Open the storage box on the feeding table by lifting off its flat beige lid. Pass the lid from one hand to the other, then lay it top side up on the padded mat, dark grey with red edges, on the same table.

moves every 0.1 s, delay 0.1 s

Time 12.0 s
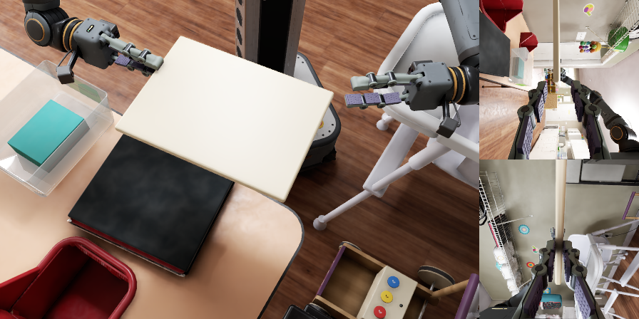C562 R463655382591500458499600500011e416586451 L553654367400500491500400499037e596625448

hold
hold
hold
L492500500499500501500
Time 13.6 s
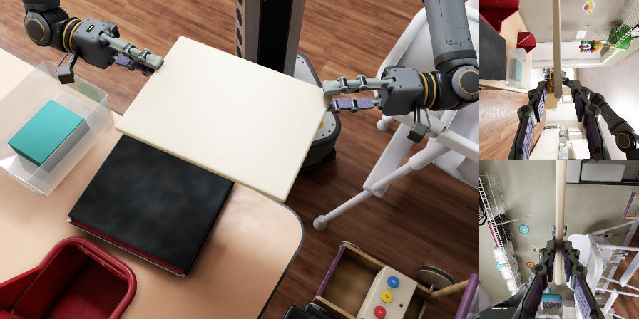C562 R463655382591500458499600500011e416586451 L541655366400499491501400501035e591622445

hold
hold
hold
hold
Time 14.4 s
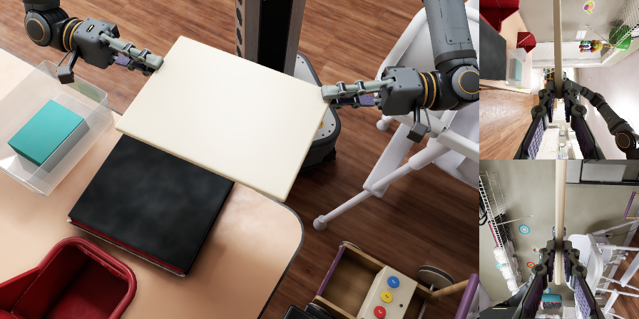C562 R463655382591500458500600500011e416586451 L541655366400499491501400501011e591622445

hold
R501498503
hold
hold
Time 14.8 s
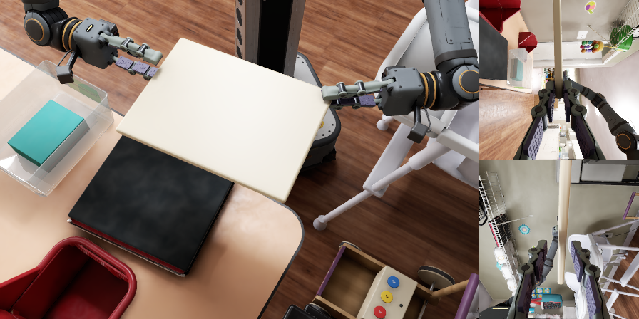C562 R462654383591500458500600500040e416586450 L541656366400500491500400501011e591622445

hold
hold
hold
R493501501499503501500
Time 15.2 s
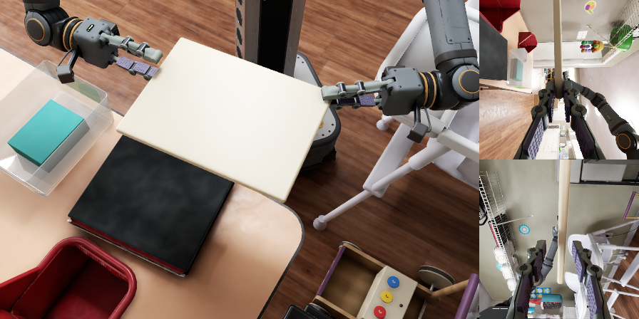C562 R463655383591500458500600500040e416586451 L541656366400500491500400501011e591622445

R486505501499507502500
R479510498498512504500
R477513495498517505500
R477514490497521506500
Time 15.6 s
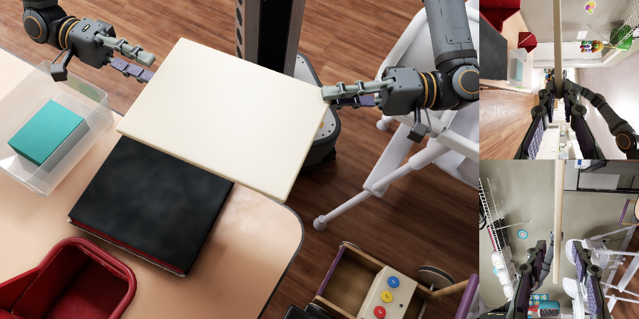C562 R458657382587502452497600499040e416586452 L541656366400500491500400501011e591622445

R476516487497523507500
R476516485498524508500
R475516484498524509500 L501498502
R475515484499525509500
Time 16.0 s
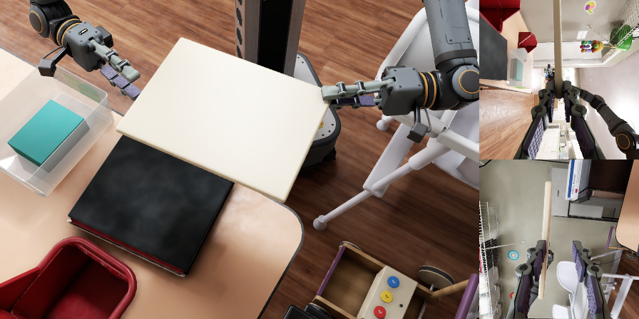C562 R450662378573506432489599497040e415587455 L541656366400500491500400501011e591622445

R474515485500525509500
R474515485501525509500
R474515486502524509500
R474515487504524509500
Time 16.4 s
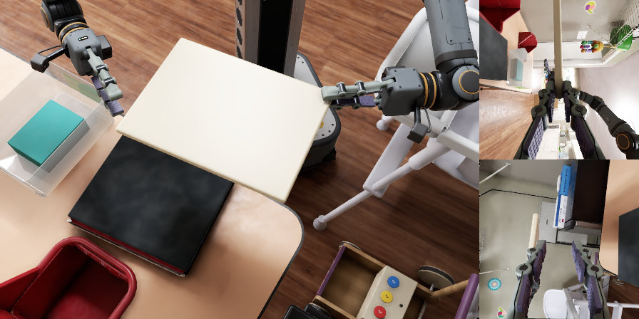C562 R442667372551512415480598501040e415588457 L541656366400500491500400501011e591622445

R474515487505524509500
R474514488506524509500
R474514488507524509500
R476514489509523508500
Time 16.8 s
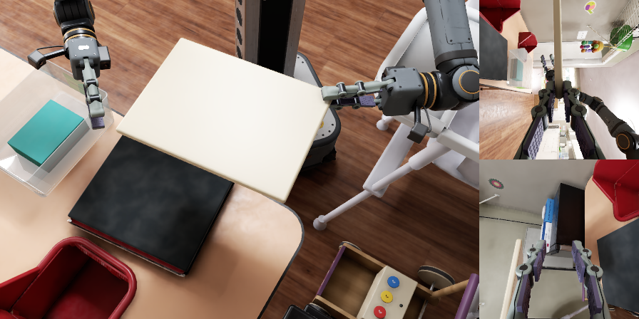C562 R434673367526520405472595512040e415589459 L541656366400500491500400501011e591622445

R477514489510523508500
R479513489511522507500
R480511490512521506520
R482510490513519505500
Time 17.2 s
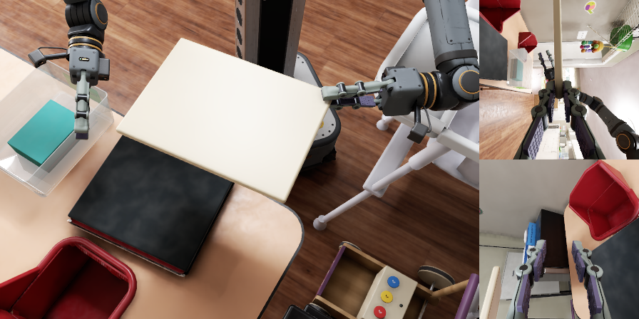C562 R426677363500531405469590529040e415590458 L541656366400500491500400501011e591622445

R484508490513518504500
R485506490513517504500
R485504490514516503500
R485502491514515503500
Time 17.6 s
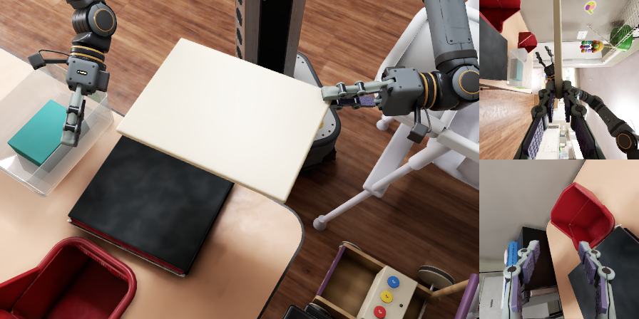C562 R421681360480543412473584548060e416590456 L541656366400500491500400501011e591622445

R484501491515515502500
R484499491515514502500
R483498492516514501500
R483497494517513500500
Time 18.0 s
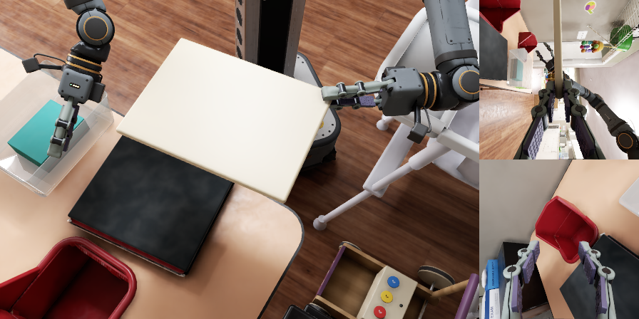C562 R415681356466556425480574564060e416590452 L541656366400500491500400501011e591622445

R483496495518512499500 L499497503
R484494496519511497500 L493497502500501500500
R485493497519510496500 L486497501500502499500
R487491498520509493500 L477497500500503498500
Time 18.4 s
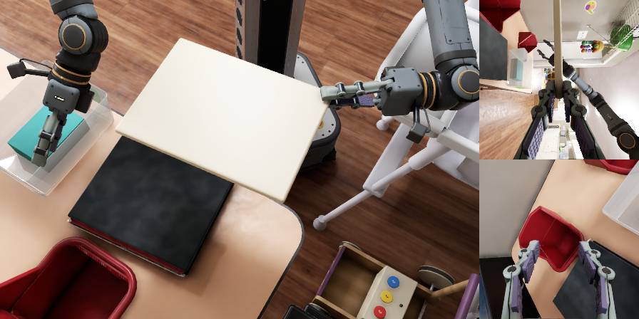C562 R410681353457569442490560579060e417589448 L540656366400500492500400500011e591622445

R489490500521508491500 L471496499500504498500
R493488500521506487500 L471496500500503498500
R497486500520505485500 L475495501500503498500
R502483500518502482500 L485497503
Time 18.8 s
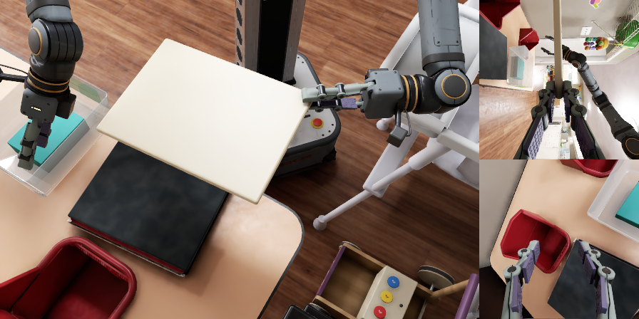C562 R406678352461584463502541591060e418590444 L532655364400504496496400500011e589616440

R506481500517500480500 L493496503
R510479500514498478500
R512478499513496477500
R514476499511495477500
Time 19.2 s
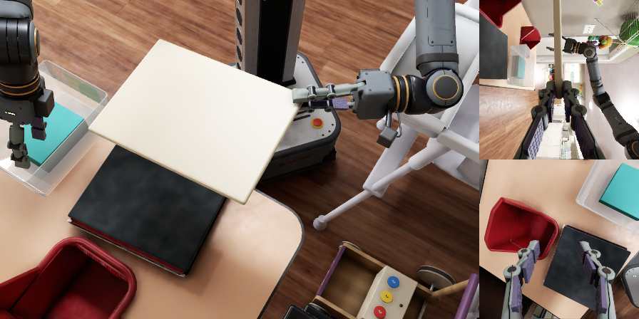C562 R407673351480596480510522597060e420593441 L529655364400505497495400500011e588613438

R515475499510494478500 Le499503502
R516474501509493479500
R516475503509493482500
R514478504508494485500
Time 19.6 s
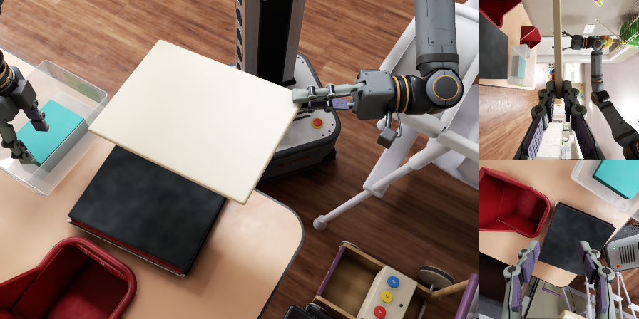C562 R411665350505599491507509599060e424597436 L529655364400505497495400500011e588613438

R513482505507496489500
R509488504
R505493504
hold
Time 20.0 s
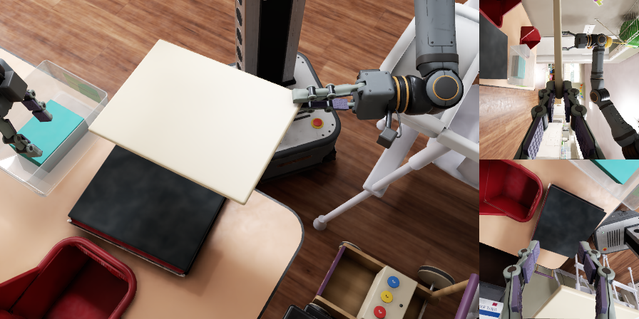C562 R415660351518598499503501600060e428599431 L529655364400505497495400500011e587613438

hold
R500498503500500500500
hold
hold
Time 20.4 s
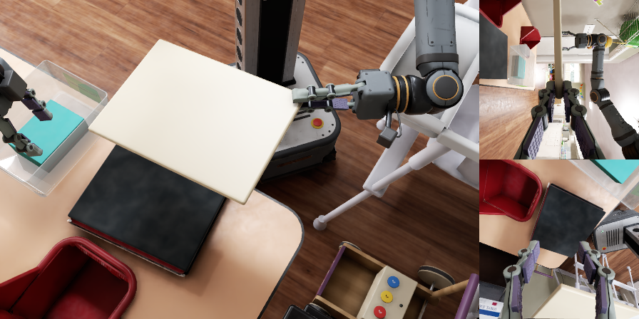C562 R415660351518598499503500600060e428599430 L529655364400505497495400500011e588613438

hold
hold
hold
R502497504
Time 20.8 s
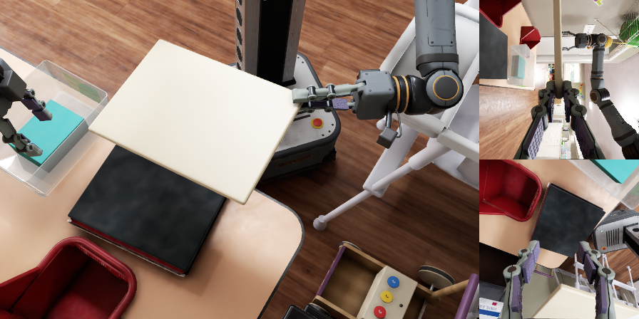C562 R415660351518598499503500600060e428599430 L529655364400505497495400500011e588613438

R502497505
R502497505
hold
hold
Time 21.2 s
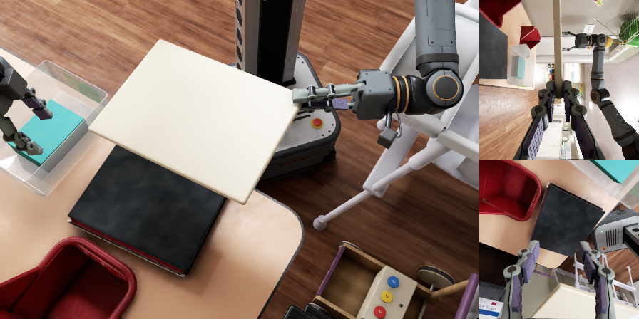C562 R415660352518598499503500600060e427599431 L529655364400505497495400500011e588613438

hold
hold
R502501502 L501500504e500503500
R502506503e503510497 L501504504e500508500
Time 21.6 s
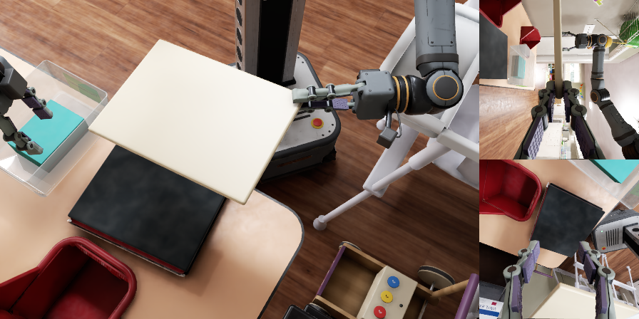C562 R415660352518598499503500600060e427599431 L529655364400505497495400500011e588613438

R501512503e503516497 L500511504e500514500
R501518503e503522497 L500516504e500519500
R501523502e503527497 L500522504e500521498
R501528502e504531497 L501527504e502521496
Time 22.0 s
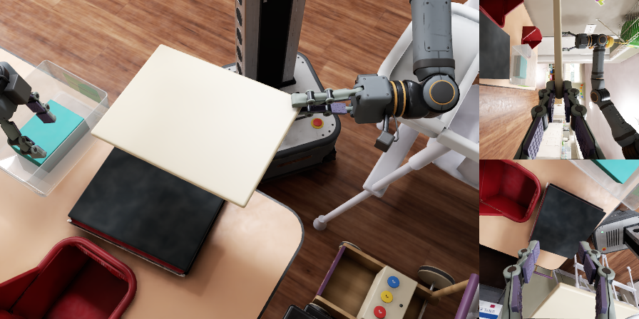C562 R415664352518598499503500600060e427602431 L529660364400505497495400500011e587617438

R501533502e504535496 L501532504e502522495
R501534503e504536497 L501533503e502525496
R501533503e504535497 L501532503e501528498
R500530503e503533497 L501529503e500530500
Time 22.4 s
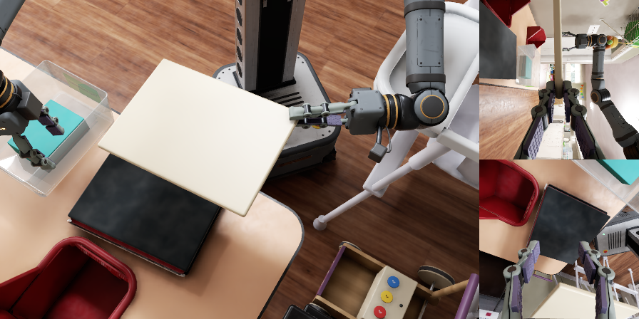C562 R416675352518598499503500600060e428612431 L529670364400505496495400500011e588624437

R500529502e503533497 L501528503e500532501
R501530502e503533497 L501529503e500532501
R501530502e503533497 L501529503e500532501
R501530502e503533497 L500529503e500532501
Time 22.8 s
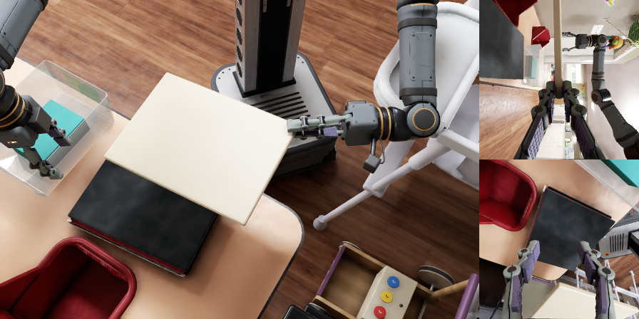C562 R415685352518598499503500600060e428622431 L529680364400505496495400500011e588633437

R501529502e503533497 L500529503e500532501
R501529503e503533497 L500529503e499532501
R501529503e502533498 L501529503e500531501
R501529503e502533498 L501528503e500531501
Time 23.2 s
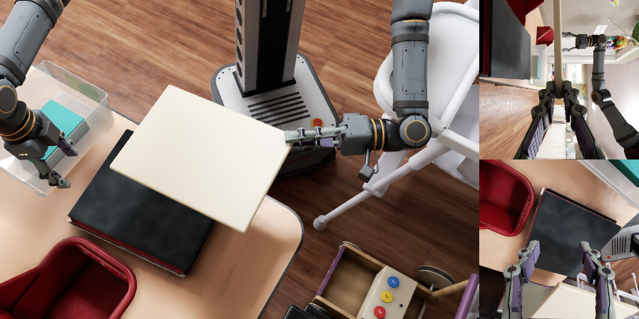C562 R415695352518598499503500600060e428632431 L529691364400505496495400500011e588644437

R501529502e502533498 L501528503e500531500
R501528502e503533497 L501527503e499532501
R501529502e503533497 L500528503e500532501
R501530502e503533497 L500529503e500532501
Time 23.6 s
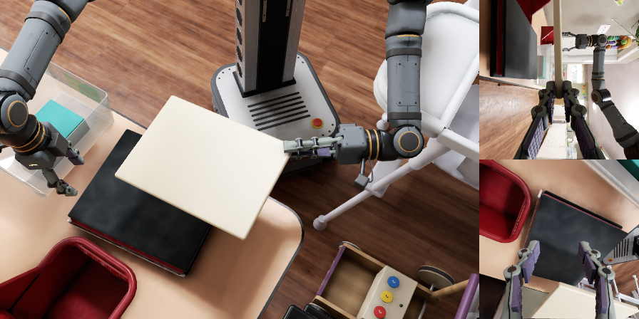C562 R415705352518598499503500600060e428642431 L529700364400505496495400500011e588653437

R501530502e503533498 L500529503e500532501
R501530502e503533498 L501529503e500532501
R501529502e502533498 L501528502e500532501
R501529502e502533498 L501528503e500531501
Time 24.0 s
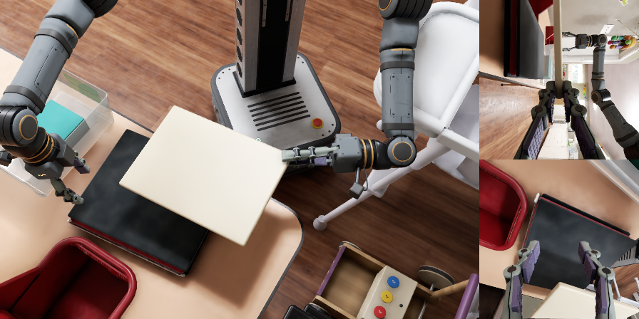C562 R415715352518598499503500600060e428652431 L529710365400505496495400500011e588664437

R500528503e502532498 L501528502e500532501
R500526503e501531498 L500525503e499533502
R500522502e501528498 L500521503e497537505
R501516502e501523498 L500515503e497530505
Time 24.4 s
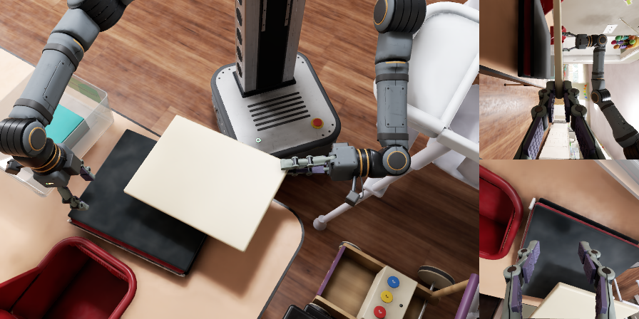C562 R415724352518598499503500600060e428662431 L529720364400505496495400500011e588674437

R501510502e502516498 L501509503e498520504
hold
hold
hold
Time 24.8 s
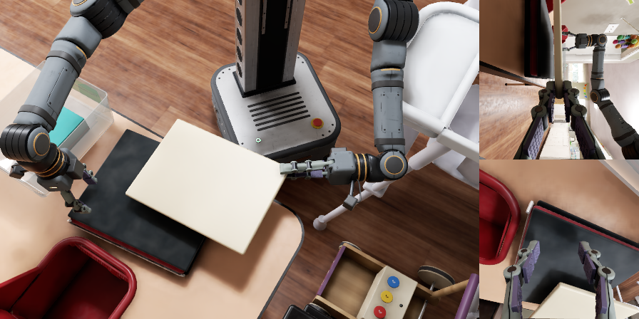C562 R415728352518598499503500600060e427667431 L529724364400505497495400500011e587682438

L500498504
R501504502
R500510503
R499515503
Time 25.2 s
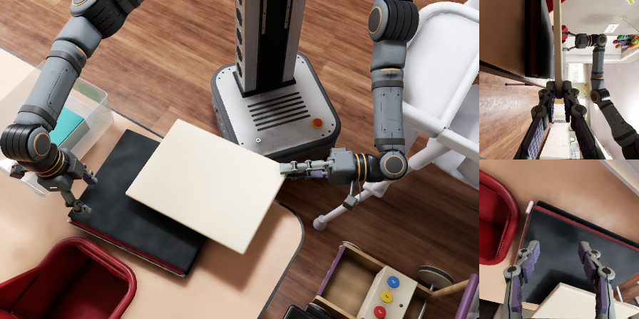C562 R415729352518598499503500600060e427667431 L529724364400505497495400500011e587682438

R499518503
R499517502
R499517502
R499515503
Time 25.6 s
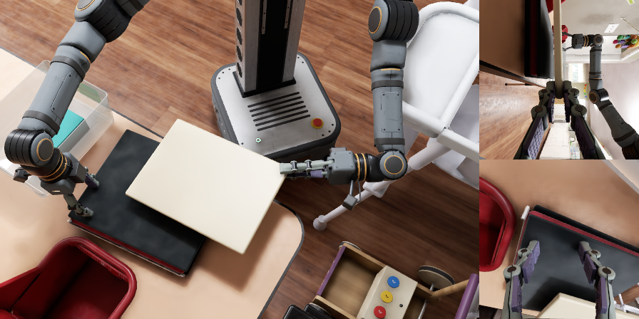C562 R415733352518598499503500600060e429670430 L529724364400505497495400500011e587682438

R500508502
R500503502
R500501502
hold
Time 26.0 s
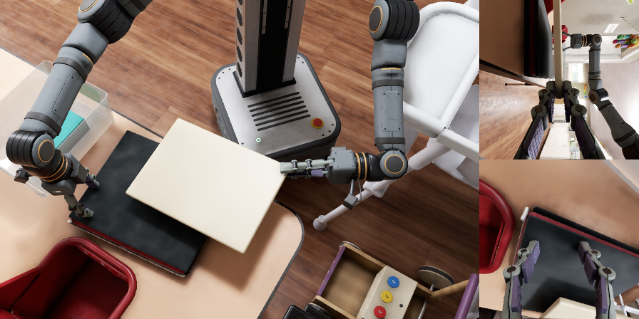C562 R415734352518598499503500600061e430671430 L529724365400505497495400500011e587682438

hold
hold
hold
R504503503
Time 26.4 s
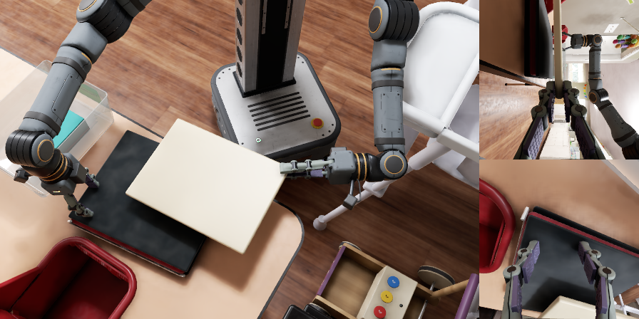C562 R415734352518598499503500600061e429670430 L529724365400505497495400500011e587682438

R508503503
R516503505
R524503506
R529503507
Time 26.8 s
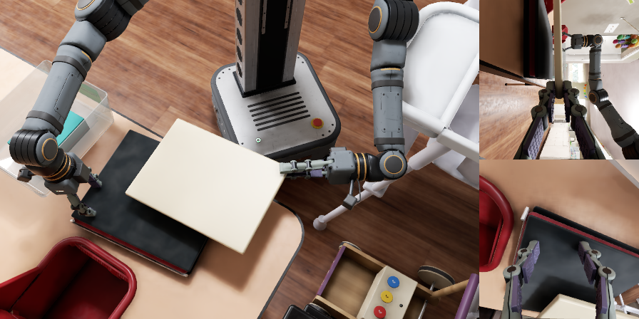C562 R417734353517598499503500600061e429670431 L529724365400505497495400500011e587682438

R533503508
R533503509
R532503509
R527503508
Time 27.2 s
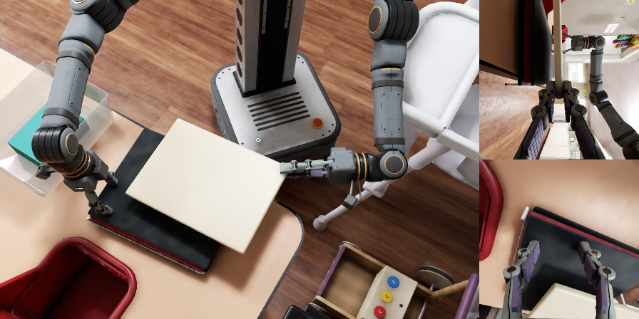C562 R427734354517599499503500600061e426669435 L529724365400505497495400500011e587682438

R521503506
R515503505
hold
hold
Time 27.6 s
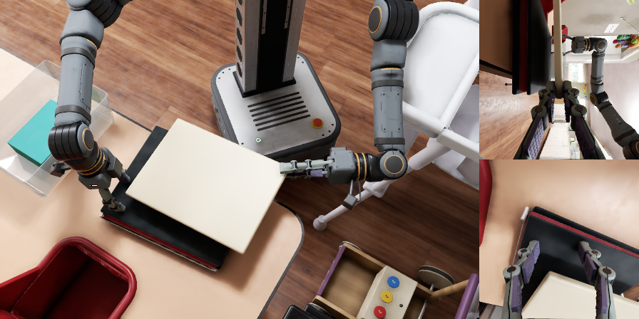C562 R433734356517598499503500600061e424667437 L529724365400505497495400500011e587682438

hold
R503503502 L501508502500500496500
R504503502 L503517502500500491500
R505503502 L504526502501500486500
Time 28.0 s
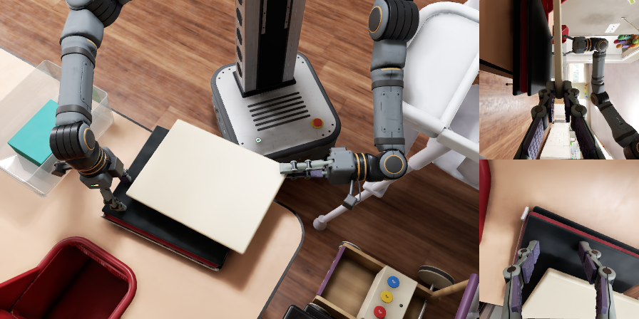C562 R433734356517598499503500600061e424667437 L529725365400507497493400500011e587682438

R506503502 L505528502501500486500
R507503502 L506527502501500486500e499502501
R507502502 L505522500501500486500e499500500
L504515499e498500500
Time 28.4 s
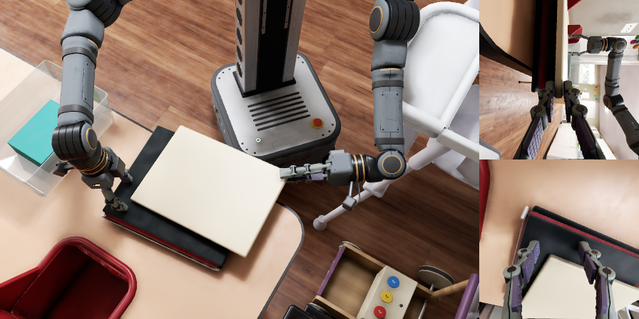C562 R434734356517599499503500600060e424667437 L530733365402517496483401500013e588682438

R504502502 Le498498499
hold
hold
hold
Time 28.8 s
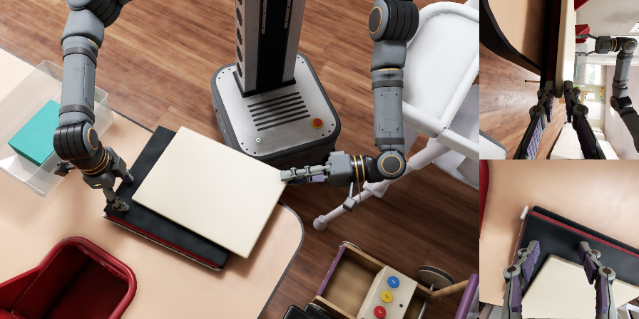C562 R435734356517599499503501600060e424667437 L531735365402522496478402500014e588683438

L500501499501500495532
hold
hold
hold
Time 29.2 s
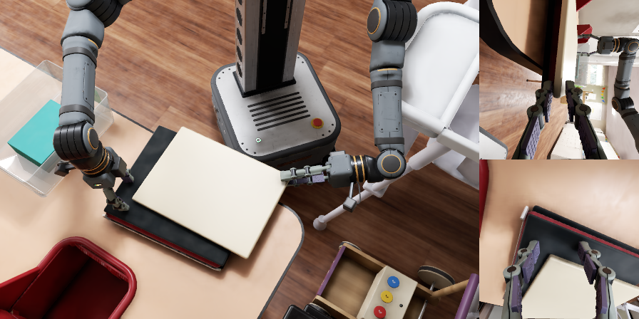C562 R435734356517599499503500600060e424667437 L531736365403524496476403499024e587684439

hold
hold
hold
hold
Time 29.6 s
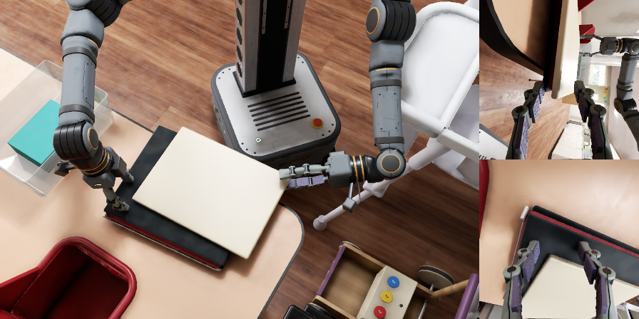C562 R435734356517599499503500600060e424667437 L531736365403526497474403499047e587684440

hold
hold
Le503487491
L499499501
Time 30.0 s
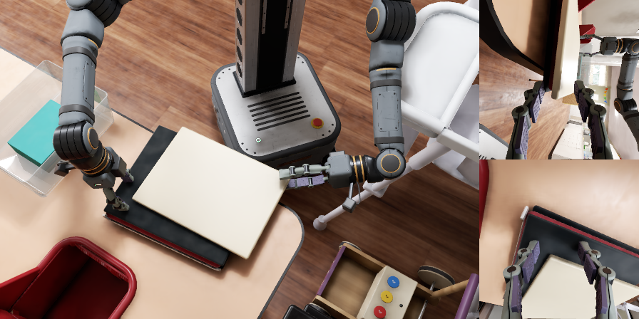C562 R435734356517599499503500600060e424667437 L531736365404526497474403499047e587684440

hold
L500499501
Le501499498
hold
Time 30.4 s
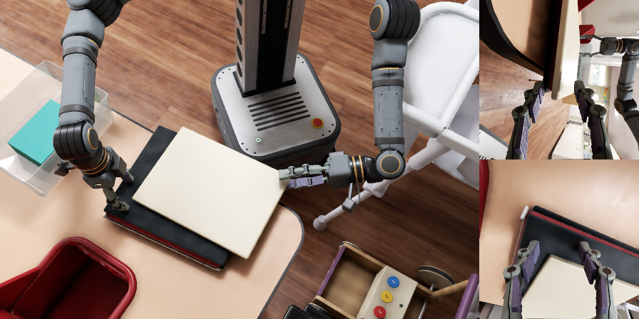C562 R435734356517599499503500600060e424667437 L530736365403526496474403499047e588681437

hold
R500503501
R495503500
R487503499
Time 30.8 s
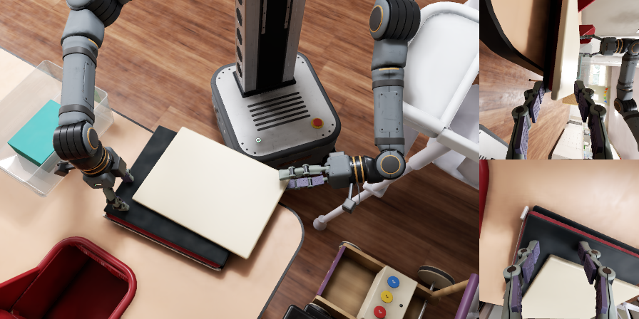C562 R435734356517598499503500600060e424667437 L530736365403526497474403499047e588681437

R477503497
R469504496
R465504496
R505499502
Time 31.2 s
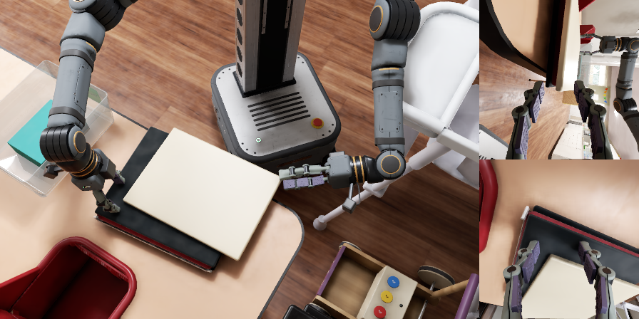C562 R428734355518598499503500600061e425668436 L530736365403526496474403499047e587681438

hold
hold
R511500504
hold
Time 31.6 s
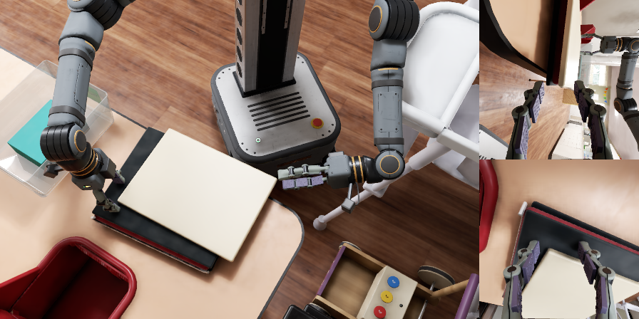C562 R430734355518598499503500600060e425668436 L530736365403526497474403499047e587681437

hold
R499501502
R495502501
R489502500
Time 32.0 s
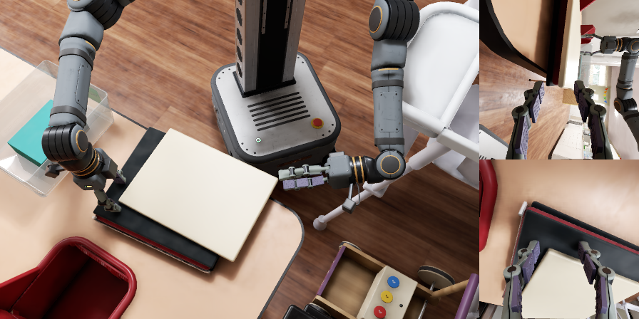C562 R430734355518598499503500600060e425667436 L530736364403526497474403499047e587681438

R480503499
R475503498
R473503498
R475503498
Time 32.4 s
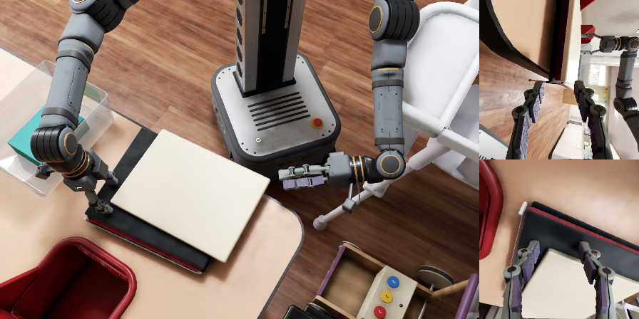C562 R424734354518598499503500600060e426668435 L530736365403526496474403499047e587681438

R480503499
R486503500
R492503501
hold
